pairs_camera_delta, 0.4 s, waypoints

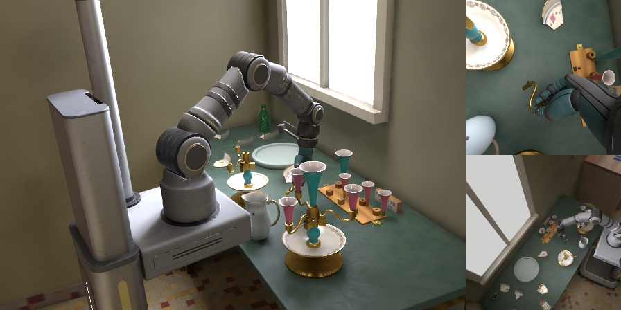R 193 81 1458, -40 89 -22, 45 40 80, 6, tips 12 31 105, 19 47 105, 2 53 108. Base. Camera 761, -7 -92 -38

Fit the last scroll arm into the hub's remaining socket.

position x=-34 y=-37 z=+23 rotation rx=+19.7 ry=-27.2 rz=+0.5 grip=-6 thumb thumb_x=+0 thumb_y=+7 thumb_z=-2 index index_x=+0 index_y=-2 index_z=-1 middle middle_x=+1 middle_y=-5 middle_z=-1 | base forward=+0 left=+0 turn_left=+0.0
